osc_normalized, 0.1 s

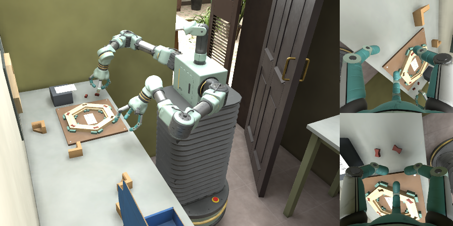R 494 -353 69, 21 -15 -97, -63 74 -25, 38, tips 0 -27 132, 23 14 133, -23 14 133. L 487 96 120, 57 -15 -81, 82 5 57, 83, tips 0 49 146, 43 -25 146, -43 -25 147. Base. Camera 900 1310 1013, -40 -73 -55, -89 45 5

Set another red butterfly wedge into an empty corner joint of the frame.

[-0.003, -0.065, -0.059, -0.005, 0.022, 0.008, 0.46, 0.000, 0.000, 0.000, 0.000, 0.000, 0.000, 0.000, 0.000, 0.000, 0.000, 0.000, 0.000, 0.000, 0.000, 0.000, -0.16, 0.000, 0.000, 0.000, 0.000, 0.000, 0.000, 0.000, 0.000, 0.000, 0.000, 0.000, 0.000]
